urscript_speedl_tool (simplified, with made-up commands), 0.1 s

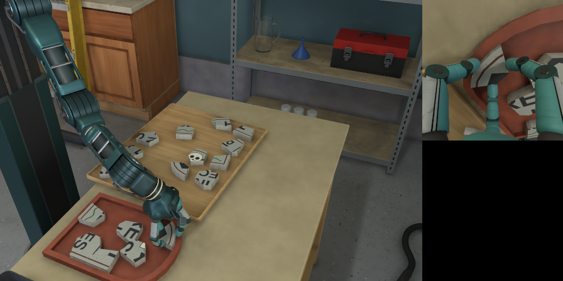R -136 864 764, 2 100 0, -99 2 -14, 44, tips 0 -31 152, 27 15 152, -26 15 152. Base. Camera 899, -1 59 81, 100 2 0

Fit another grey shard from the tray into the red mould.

speedl(in_tool([0.000, 0.000, -0.005, 0.00, 0.00, 0.00]), a=5)
rq_move(176)
set_thumb([0.000, -0.023, 0.005])
set_index([0.021, 0.016, 0.006])
set_middle([-0.022, 0.016, 0.006])
set_base([0.000, 0.000, 0.00])
